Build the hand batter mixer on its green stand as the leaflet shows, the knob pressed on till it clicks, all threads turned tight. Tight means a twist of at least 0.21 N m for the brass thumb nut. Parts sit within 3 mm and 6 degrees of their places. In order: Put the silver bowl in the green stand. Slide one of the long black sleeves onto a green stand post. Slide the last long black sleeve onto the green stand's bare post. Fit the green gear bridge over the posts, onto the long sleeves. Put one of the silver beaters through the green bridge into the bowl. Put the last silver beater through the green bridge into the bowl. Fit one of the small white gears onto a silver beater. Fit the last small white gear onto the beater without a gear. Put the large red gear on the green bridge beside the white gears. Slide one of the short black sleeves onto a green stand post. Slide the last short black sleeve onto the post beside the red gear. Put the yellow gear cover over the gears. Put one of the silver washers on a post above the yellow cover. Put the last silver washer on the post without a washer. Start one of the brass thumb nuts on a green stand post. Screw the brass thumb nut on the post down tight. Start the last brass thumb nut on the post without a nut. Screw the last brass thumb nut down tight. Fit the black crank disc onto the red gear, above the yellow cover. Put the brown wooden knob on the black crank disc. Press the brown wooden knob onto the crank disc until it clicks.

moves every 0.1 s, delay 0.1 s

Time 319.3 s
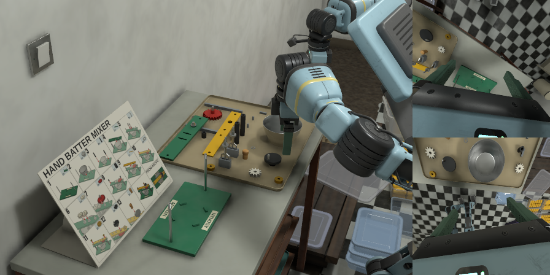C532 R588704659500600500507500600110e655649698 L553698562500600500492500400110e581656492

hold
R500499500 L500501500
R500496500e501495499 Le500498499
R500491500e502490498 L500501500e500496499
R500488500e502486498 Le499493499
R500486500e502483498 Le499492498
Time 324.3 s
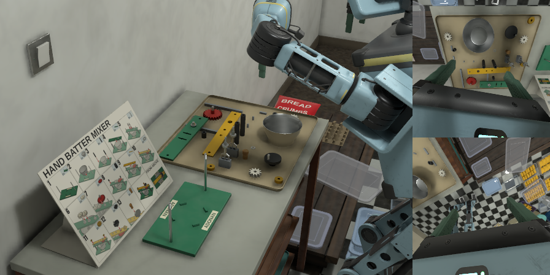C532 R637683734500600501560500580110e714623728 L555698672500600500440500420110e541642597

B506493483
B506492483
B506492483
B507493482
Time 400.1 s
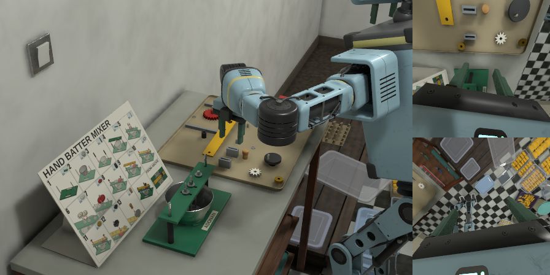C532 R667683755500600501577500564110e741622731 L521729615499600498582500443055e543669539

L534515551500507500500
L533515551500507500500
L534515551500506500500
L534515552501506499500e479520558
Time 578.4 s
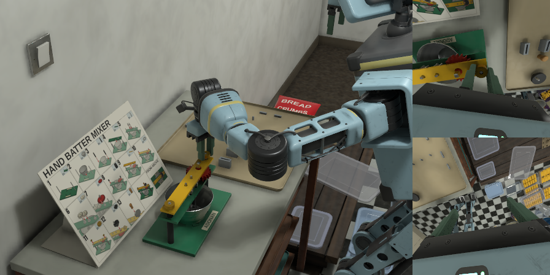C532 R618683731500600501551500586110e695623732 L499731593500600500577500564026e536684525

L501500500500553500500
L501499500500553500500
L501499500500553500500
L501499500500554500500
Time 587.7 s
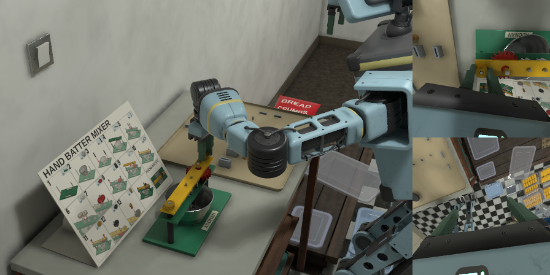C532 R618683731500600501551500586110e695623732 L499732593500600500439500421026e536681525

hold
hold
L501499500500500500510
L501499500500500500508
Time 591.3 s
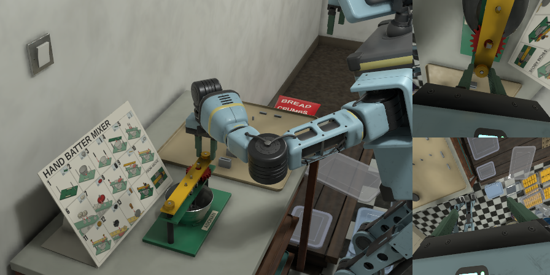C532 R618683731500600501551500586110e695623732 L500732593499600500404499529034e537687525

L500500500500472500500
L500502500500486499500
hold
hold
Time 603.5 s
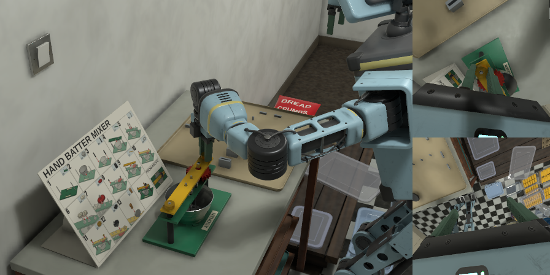C532 R618683731500600501551500586110e695623732 L499732593500600500543500410025e536683525

L501500500500515500500
L501500500500510500500
L500500500500497500500
hold
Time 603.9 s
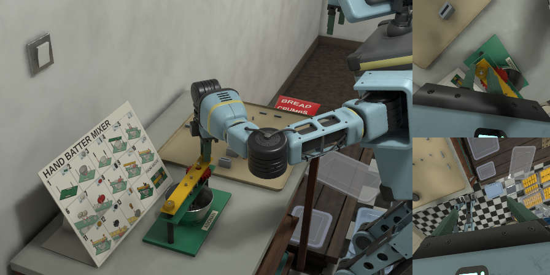C532 R618683731500600501551500586110e695623732 L499732593499600500525500403025e536682525

hold
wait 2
L500500500500503500500
L500500500500506500500
L500500500500506500500
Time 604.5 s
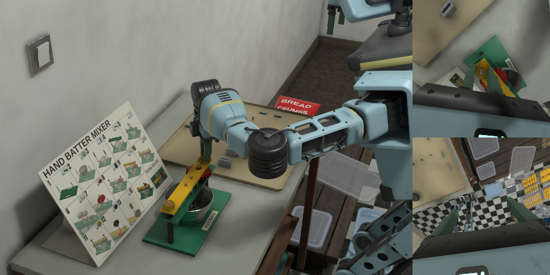C532 R618683731500600501551500586110e695623732 L499732593499600500528500404025e536682525

hold
hold
L500500500500502500512
hold
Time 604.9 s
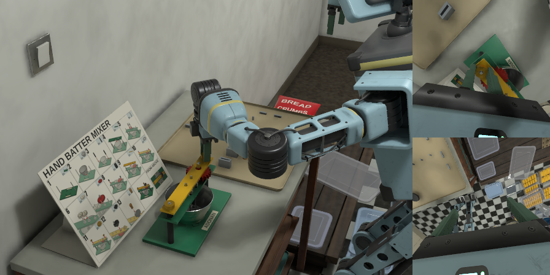C532 R618683731500600501551500586110e695623732 L499732593499600500524500403025e536682525

hold
L500500500500500500500
hold
hold
L500488500
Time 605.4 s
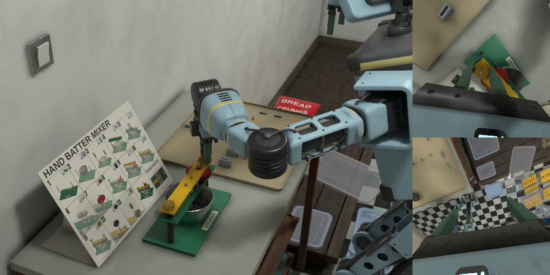C532 R618683731500600501551500586110e695623732 L499732593499600500523500403037e536682525

L504478503500500500535
L520486514500497500500
L537504526500494500500
L547516533499493500500
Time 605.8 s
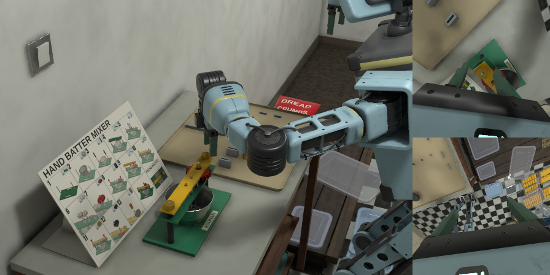C532 R618683731500600501551500586110e695623732 L503726595499600500524500403057e536681525

L548520535500492500500
L549521535500492500500
L549520534500492499500e493512527
L549520534500492499500
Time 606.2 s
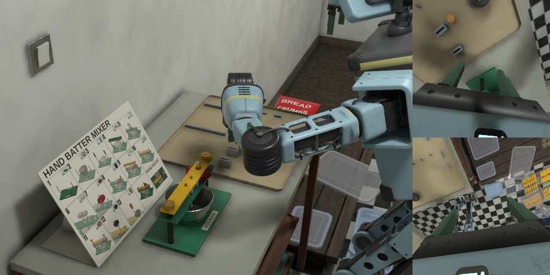C532 R618683731500600501551500586110e695623732 L523734609499600500535500406072e533686533

L548520535500492500500
L547520534500493500500
L544519531500493500500
L535519525501494500500
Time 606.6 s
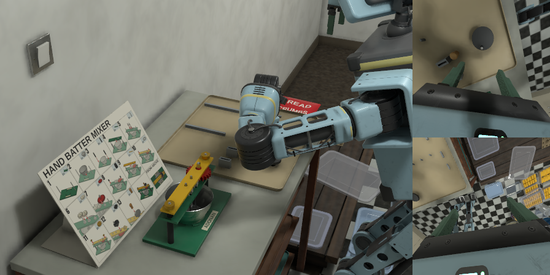C532 R618683731500600501551500586110e695623732 L547744626499600499547500412072e531693548

L525518518501496500500
L512514509
L504510503
L500505500
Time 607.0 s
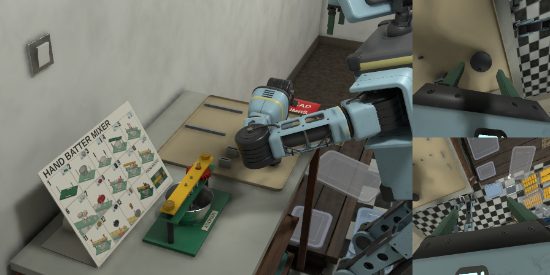C532 R618683731500600501551500586110e695623732 L556751632499600500551500414072e532699558

hold
hold
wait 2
L500507500500498499500
L499515500501498499500
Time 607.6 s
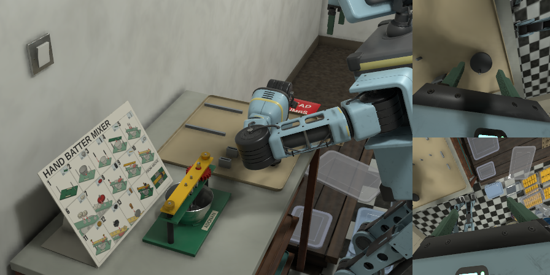C532 R618683731500600501551500586110e695623732 L556751632500600500551500414072e533700558

L499520499
L499520499500499500500
L500515500
L500510500
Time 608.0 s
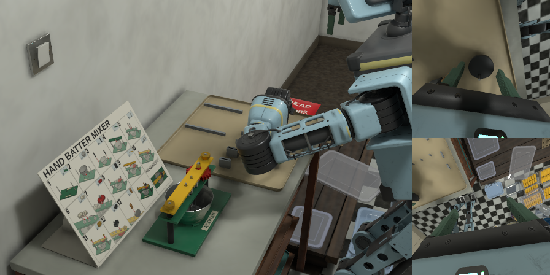C532 R618683731500600501551500586110e695623732 L556759632501600501553500415072e534703557

hold
hold
L500500501500500500477
hold
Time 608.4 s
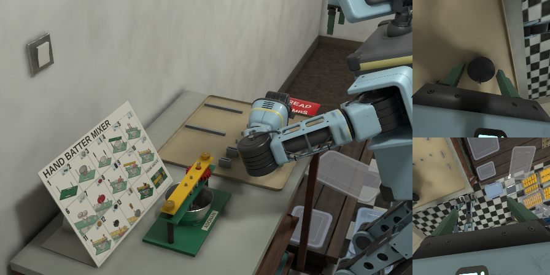C532 R618683731500600501551500586110e695623732 L556761632501600501553500415072e534705557

hold
hold
hold
hold
L499487499
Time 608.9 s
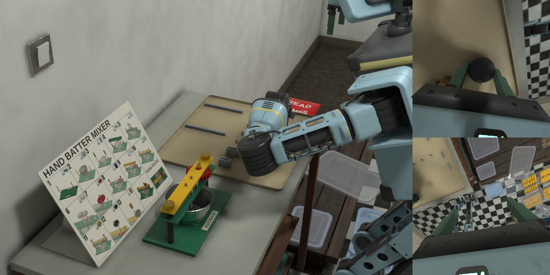C532 R618683731500600501551500586110e695623732 L556761632501600500553500415057e535705557

L496473496501499500490
L484464486500495500500
L472463475500491500500
L463464467500489500500
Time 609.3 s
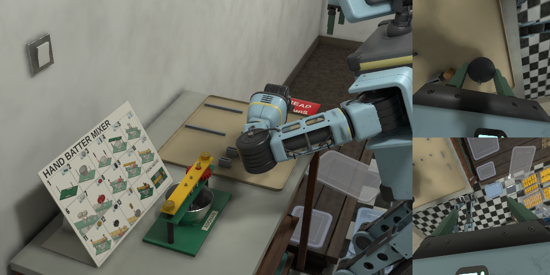C532 R618683731500600501551500586110e695623732 L554754631501600501554501416056e533700554

L460467464500489500500
L458468464500488500500
L458469465500488500500e505476465
L459469464500488500500
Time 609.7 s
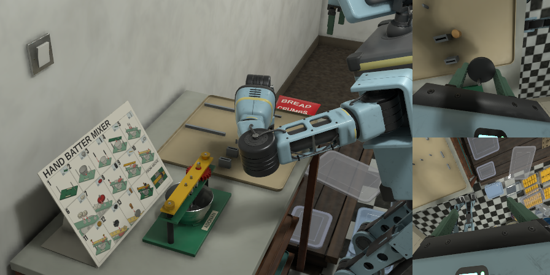C532 R618683731500600501551500586110e695623732 L536737615500600502569501428056e533690537

L459468464500487500500
L459469464499487500500
L459469465499488500500
L459469465500488500500
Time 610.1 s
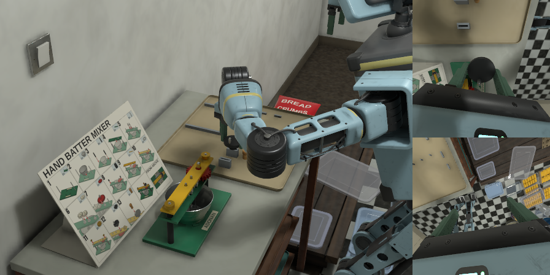C532 R618683731500600501551500586110e695623732 L518724599500600501581501442056e536682525

L459469465500488500500
L462474467500489500500
L468481472500491501500
L480497482500494501500
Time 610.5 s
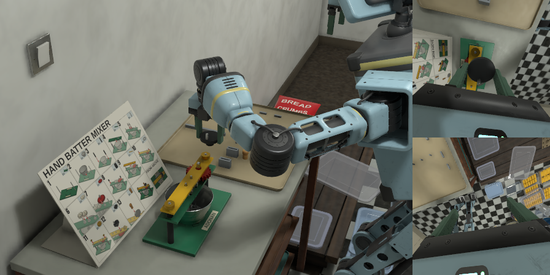C532 R618683731500600501551500586110e695623732 L502712586501600502589500455056e538677520

L492512493
L498515499499499500500
L499509500
L500504501
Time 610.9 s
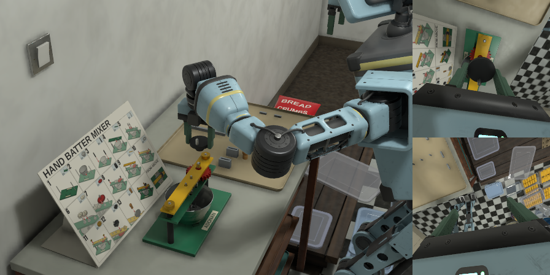C532 R618683731500600501551500586110e695623732 L495713580500600501593501462056e539677519

hold
hold
hold
hold
L499511499499499500500
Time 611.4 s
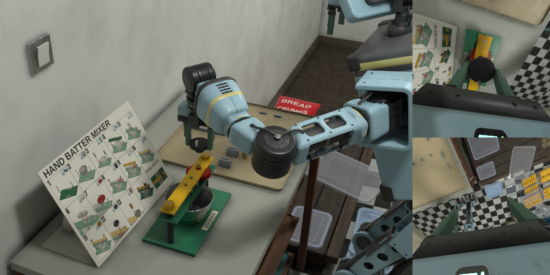C532 R618683731500600501551500586110e695623732 L495714580500600501593501462056e539677519

L498520499498498500500
L499522499e501503499
L499517500
L500510500
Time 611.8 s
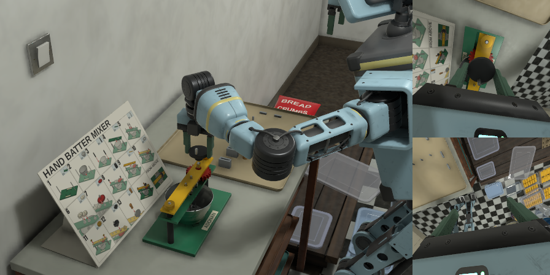C532 R618683731500600501551500586110e695623732 L494721580500600499593500464056e539679519

hold
hold
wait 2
L500501500
L499503500
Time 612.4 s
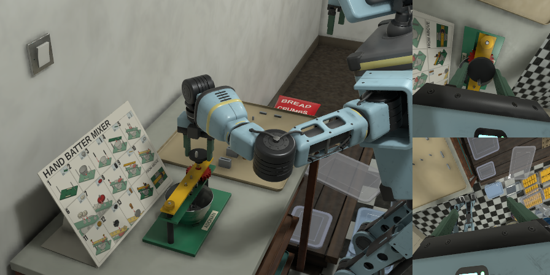C532 R618683731500600501551500586110e695622732 L494723580500600499593500464056e539679518

L499504500
L500505500
L501505500
L500505500
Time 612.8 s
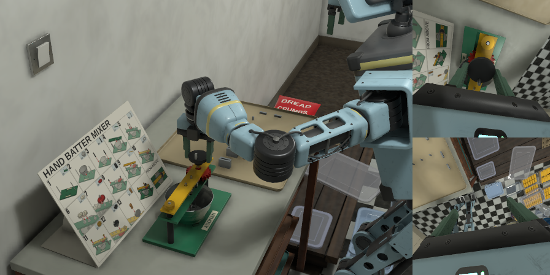C532 R618683731500600501551500586110e695622732 L494725580500600499593500464056e539680518

L500505500
L500505500
L500504500
L500503500
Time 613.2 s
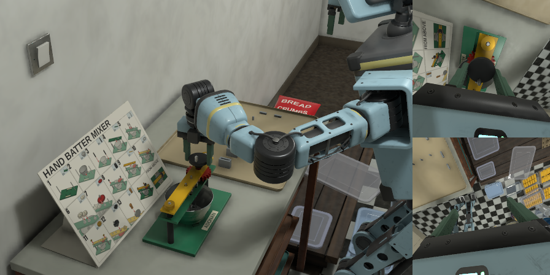C532 R618683731500600501551500586110e695622732 L494727580500600499593500464056e539681518

hold
hold
hold
L500500500500500500512
hold
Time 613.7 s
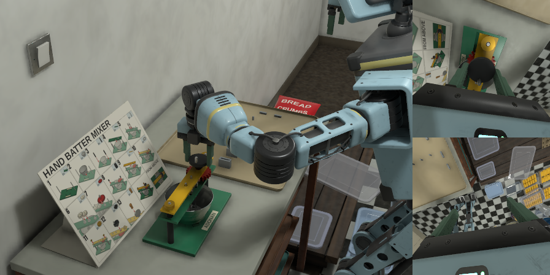C532 R618683731500600501551500586110e695622732 L494728580500600499593500464056e539681518

hold
hold
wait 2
L500488500
L501477502500499500468
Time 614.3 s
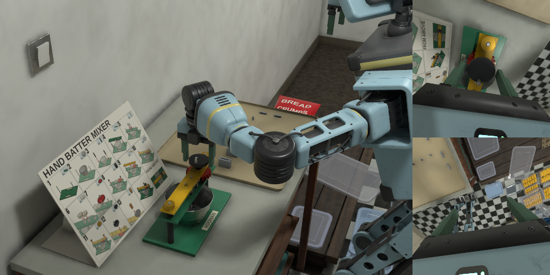C532 R618683731500600501551500586110e695622732 L494728580500600499593500464068e539681518

L507475512500493500500
L515483523500487500500
L521499533500482500500
L524516538500479500500
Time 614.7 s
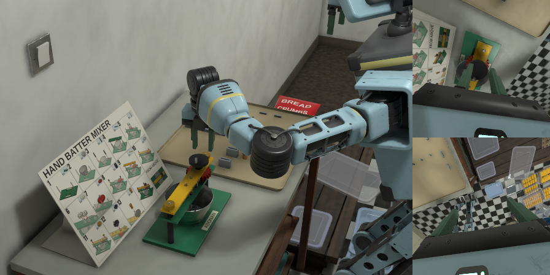C532 R618683731500600501551500586110e695622732 L498719587500600500597500477036e538679521

L525525540500478500500
L525524541500478500500
L525524540500477500500e492511526
L525524540500477500500
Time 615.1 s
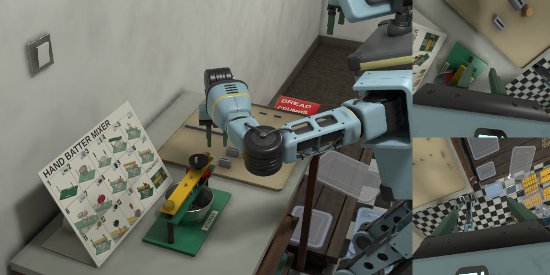C532 R618683731500600501551499586110e695622732 L509728604500600499600500509036e534684530

L526524540500477500500
L526525541500477500500
L525524541501477501500
L525524540500478501500
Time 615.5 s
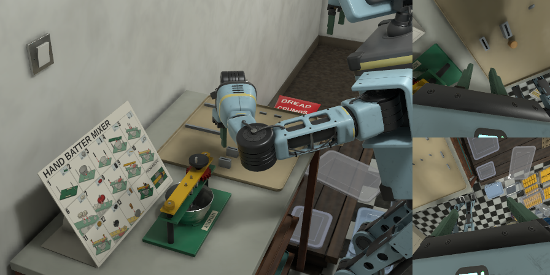C532 R618683731500600501551499586110e695622732 L521739621500600499591500542036e532690543

L524523538500479500500
L522522536500480500500
L517521528501484500500
L512519519501489501500
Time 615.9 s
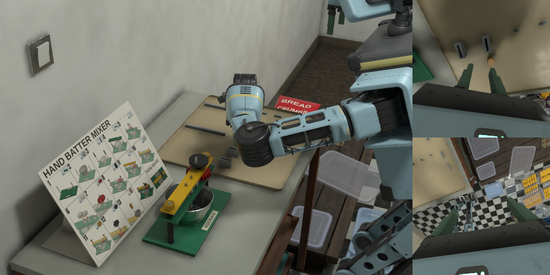C532 R618683731500600501551500586110e695622732 L531749637500600499574501567036e532698559

L506514509500494501500
L502510503500498500500
L500505500
hold
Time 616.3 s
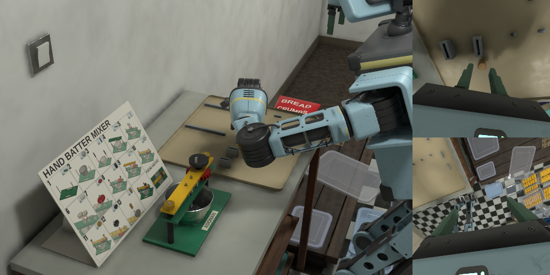C532 R618683731500600501551500586110e695622732 L533754641499600500568501573036e534702564

hold
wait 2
L501509501
L502518501501500499500
L502519500
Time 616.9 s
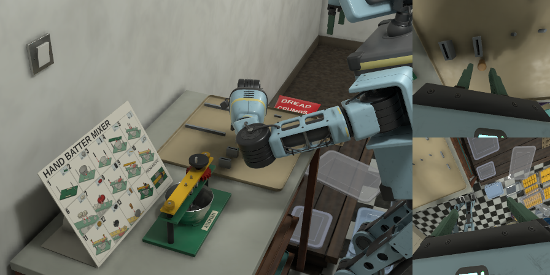C532 R618683731500600501551500586110e695622732 L533756641499600500569500573036e534702564

L500512500
L500506500
hold
hold
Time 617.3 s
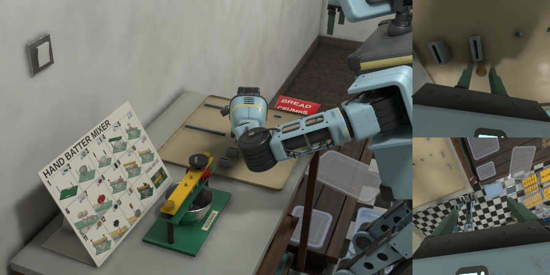C532 R618683731500600501551500586110e695622732 L534762641500600501569499573036e535705563

L500500500500500500477
hold
hold
hold
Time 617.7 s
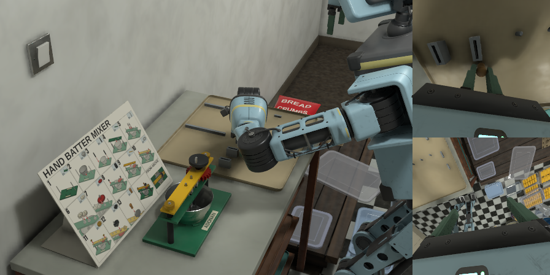C532 R618683731500600501551500586110e695622732 L534762641500600501569499573021e535705563

hold
hold
L500487500500500500490
L498473498
L491460487500498500500
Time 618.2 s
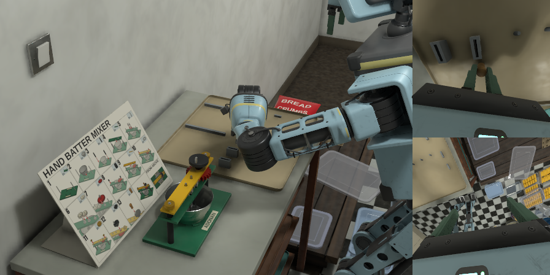C532 R618683731500600501551500586110e695622732 L534758641500600501569499573020e535705563

L485455475500496500500
L477457463500494500500
L473462456500493500500e496476461
L471465454500493500500
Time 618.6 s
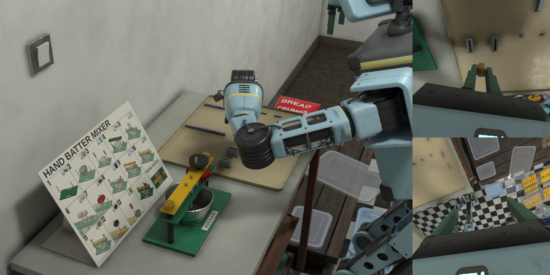C532 R618683731500600501551500586110e695622732 L526740629500600501564499577020e532696554

L471465454500493500500
L472465454500493500500
L472465454499492500500
L471465453499492499500
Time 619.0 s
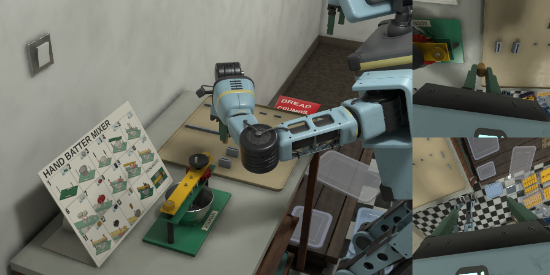C532 R618683731500600501551500586110e695623732 L515727611499600502556499583020e532687537

L471465453500493500500
L471465454500493500500e509475473
L472466455500492500500e508475478
L473470457500493500500
